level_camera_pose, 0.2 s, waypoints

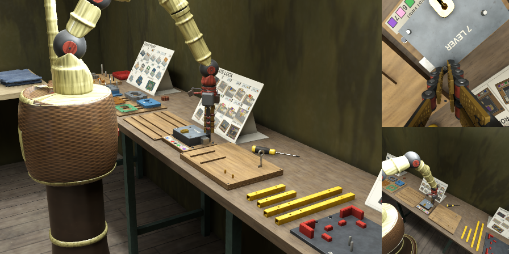R 73 730 2055, 0 100 0, 18 0 98, 7. Base. Camera 801, 0 33 94, 100 1 0
R518683764500600500518500598007 B500500500

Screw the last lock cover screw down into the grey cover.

R518683763500600499567501574000
